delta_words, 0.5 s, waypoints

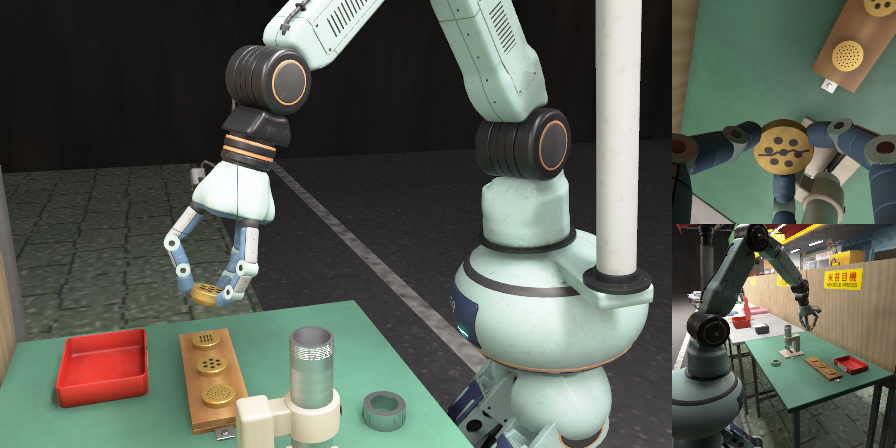R -143 286 646, -27 94 -21, 94 30 18, 38, tips 0 -27 145, 23 14 145, -23 14 145. Base. Camera 498, 0 30 95, 100 -1 0

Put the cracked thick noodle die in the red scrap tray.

R left 144 down 78 away 111 tipnear 4 cw 15 tipleft 8 close 15t500520491i477485487m523485487 B500500500
